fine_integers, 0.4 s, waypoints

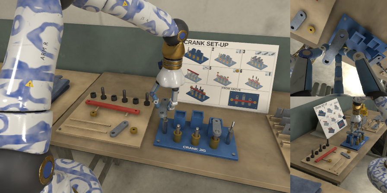R 463 -212 132, -1 1 -100, 1 -100 -1, 19, tips 0 -36 149, 9 3 147, -7 4 146. Base. Camera -106 -269 537, 81 20 -54, 24 -97 0
46340,-21162,13192,-31298,-230,180,1937,0,-3580,14915,881,344,14698,-694,357,14627,0,0,0

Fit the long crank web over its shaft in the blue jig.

47835,-31283,12050,-31281,-354,48,463,0,-2571,14652,538,-332,14400,-356,-330,14298,-5,16,0
